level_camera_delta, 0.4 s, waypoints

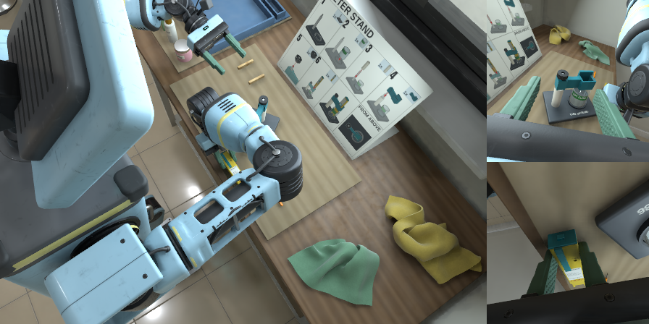R -33 941 374, 27 87 -41, 83 1 56, 29. L -22 763 599, 69 27 -68, -70 0 -71, 70. Base. Camera 965, 1 93 37, 100 -1 0

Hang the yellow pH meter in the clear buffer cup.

R500491500500500500472 L500500500
